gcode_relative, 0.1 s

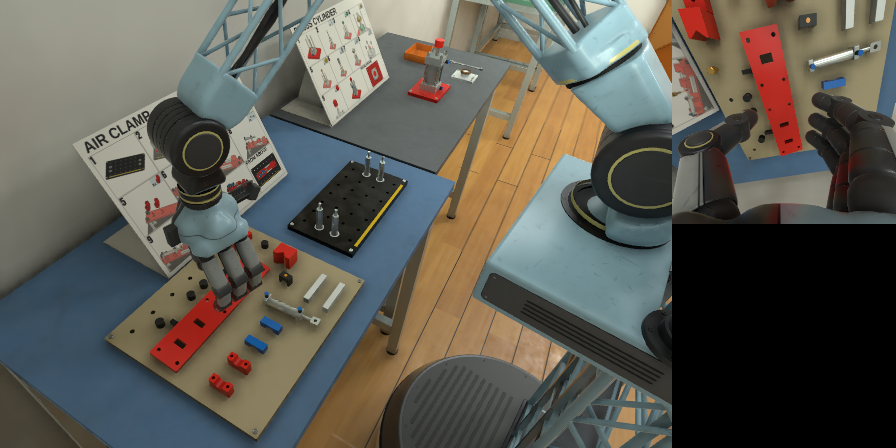R 546 405 957, -1 0 -100, -99 12 1, 69, tips 0 -48 176, 30 45 178, 0 44 178, -30 45 178. Camera 109 683 1547, 42 -60 -68, -79 -61 5

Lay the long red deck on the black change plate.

G91 G1 X0.7 Y9.5 Z-5.0 A0.1 B0.0 C3.9 S68.8
